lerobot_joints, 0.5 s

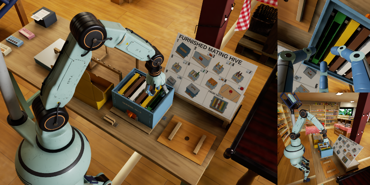R joints 21 22 109 1 35 -113, 451 -187 188, 11 -8 -99, -1 100 -8, 36, tips 0 -28 147, 22 13 147, -22 13 147. Torso joints 291. Base. Camera -295 -681 1284, 48 40 -78, 64 -77 0
{"j1.pos": 21.3, "j2.pos": 22.4, "j3.pos": 109.1, "j4.pos": 1.1, "j5.pos": 34.5, "j6.pos": -112.9, "grip.pos": 26, "thumb_x.pos": 0.0, "thumb_y.pos": -27.8, "thumb_z.pos": 147.1, "index_x.pos": 22.4, "index_y.pos": 12.9, "index_z.pos": 146.8, "middle_x.pos": -21.7, "middle_y.pos": 12.6, "middle_z.pos": 146.9, "t1.pos": 290.7, "forward.pos": 0.0, "left.pos": 0.0, "turn_left.pos": 0.0}

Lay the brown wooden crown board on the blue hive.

{"j1.pos": 30.9, "j2.pos": 21.3, "j3.pos": 115.7, "j4.pos": 9.1, "j5.pos": 18.3, "j6.pos": -131.7, "grip.pos": 24, "thumb_x.pos": 0.0, "thumb_y.pos": -24.8, "thumb_z.pos": 147.0, "index_x.pos": 21.4, "index_y.pos": 12.9, "index_z.pos": 146.8, "middle_x.pos": -21.7, "middle_y.pos": 12.6, "middle_z.pos": 145.9, "t1.pos": 290.6, "forward.pos": 0.0, "left.pos": 0.0, "turn_left.pos": 0.0}
